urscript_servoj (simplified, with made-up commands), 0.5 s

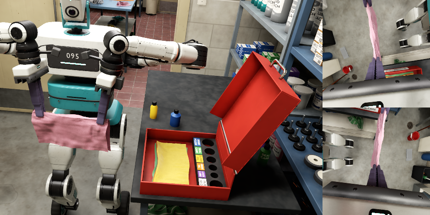R joints 113 26 -85 104 -73 91 -6, 415 -36 246, 15 13 -98, 99 -6 14, 2. L joints 116 48 -89 109 -70 91 -31, 428 166 246, 13 -16 -98, -99 6 -14, 2. Torso joints 325. Base. Camera 1219 336 780, -86 2 -51, -2 100 9
right: servoj([1.9720, 0.4481, -1.4761, 1.8194, -1.2790, 1.5817, -0.1029])
right: rq_move(250)
left: servoj([2.0193, 0.8438, -1.5579, 1.9079, -1.2133, 1.5935, -0.5401])
left: rq_move(250)
set_torso([0.325])
set_base([0.000, 0.000, 0.0000])

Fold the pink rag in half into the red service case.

right: servoj([1.9729, 0.4438, -1.4762, 1.8177, -1.2785, 1.5829, -0.0999])
right: rq_move(252)
left: servoj([2.0195, 0.8491, -1.5570, 1.9114, -1.2126, 1.5956, -0.5419])
left: rq_move(251)
set_base([0.000, 0.000, 0.1989])
